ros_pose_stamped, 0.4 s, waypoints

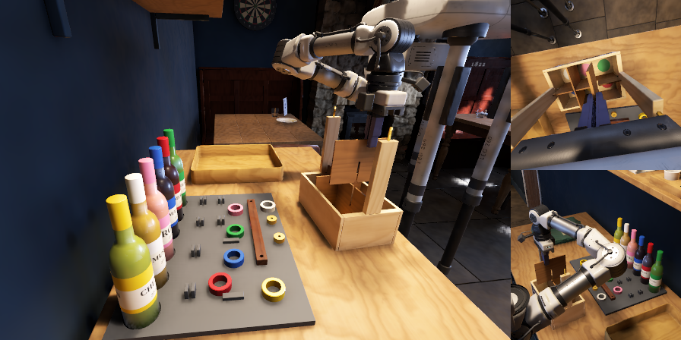R 466 330 247, 0 0 -100, -2 100 0, 3. Base. Camera 847 864 427, -17 -90 -40, -98 18 2
pose: {position: {x: 0.4655, y: 0.3301, z: 0.2469}, orientation: {x: 0.010, y: -1.000, z: 0.001, w: 0.001}}
gripper: {position: 0.0030}
base: {forward: 0.0000, left: 0.0000, turn_left: 0.000}

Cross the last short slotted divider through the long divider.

pose: {position: {x: 0.4649, y: 0.3303, z: 0.2104}, orientation: {x: 0.014, y: -1.000, z: 0.003, w: -0.002}}
gripper: {position: 0.0000}
base: {forward: 0.0000, left: 0.0002, turn_left: 0.000}
